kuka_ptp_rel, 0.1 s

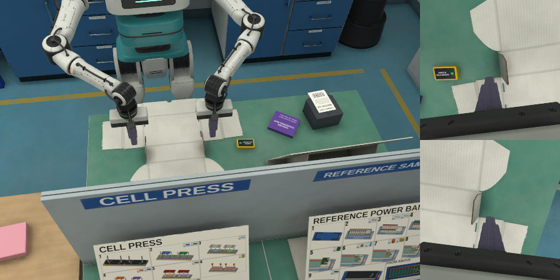R joints 81 21 -90 70 83 -84 51, 557 -126 66, 0 0 -100, -4 -100 0, 0. L joints 82 26 -92 68 85 -82 40, 569 175 65, 0 0 -100, -4 -100 0, 0. Torso joints 398. Base. Camera 1465 -45 1272, -58 14 -81, 19 98 3

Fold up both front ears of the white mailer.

R: PTP_REL {A1 -0.77, A2 4.50, A3 -0.07, A4 7.79, A5 -0.98, A6 0.06, A7 3.35}
L: PTP_REL {A1 -0.55, A2 5.00, A3 -0.06, A4 7.58, A5 -0.95, A6 0.22, A7 2.66}
L: GRIP(0.3)
